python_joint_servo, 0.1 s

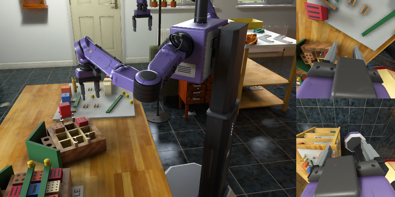R joints 144 36 41 88 100 101 -142, 529 -244 278, 0 0 -100, -62 -79 0, 94. L joints 131 110 59 122 -49 -131 30, 346 470 122, 0 1 -100, -55 -83 0, 51. Torso joints 739. Base. Camera -407 1239 596, 47 -78 -42, -86 -52 0
right.servo_j([2.518, 0.627, 0.723, 1.541, 1.751, 1.767, -2.475])
right.gripper.move(0.094)
left.servo_j([2.291, 1.915, 1.024, 2.136, -0.861, -2.286, 0.519])
left.gripper.move(0.051)
torso.move(0.739)
base.move(0.000, 0.000, 0.000)

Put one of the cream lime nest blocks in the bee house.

left.servo_j([2.305, 1.725, 0.931, 2.176, -0.884, -2.104, 0.541])
base.move(0.000, 0.000, 0.001)
